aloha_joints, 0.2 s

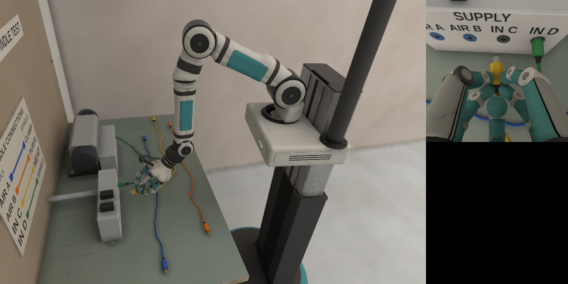R joints 2 57 122 -16 -42 146, 587 27 79, 66 16 -74, -46 -70 -55, 18, tips 0 -20 147, 19 -6 147, 7 6 145, 12 -17 93, -9 -5 145. Torso joints 863. Base. Camera 479 903 904, -15 -82 -56, -99 14 7
[0.036, 0.998, 2.132, -0.275, -0.731, 2.541, 0.11, 0.000, -0.020, 0.147, 0.019, -0.006, 0.147, 0.007, 0.006, 0.145, 0.012, -0.017, 0.093, -0.009, -0.005, 0.145, 0.863, 0.000, 0.000, 0.000]

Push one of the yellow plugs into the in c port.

[0.007, 1.042, 2.063, -0.178, -0.733, 2.521, 0.09, 0.000, -0.020, 0.147, 0.019, -0.007, 0.147, -0.002, -0.002, 0.136, 0.012, -0.017, 0.094, 0.002, 0.002, 0.137, 0.863, 0.000, 0.000, 0.000]
